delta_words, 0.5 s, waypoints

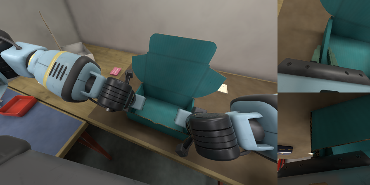R 194 362 192, 25 78 57, -91 -1 41, 9. L -10 371 276, 24 83 50, 91 -2 -41, 22. Base. Head 13 48. Camera 396, 0 75 67, 100 0 0

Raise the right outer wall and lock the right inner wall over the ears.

R right 1 down 21 tipnear 1 open 12 L left 1 down 9 away 1 tipaway 1 close 1 B500500500 E500500
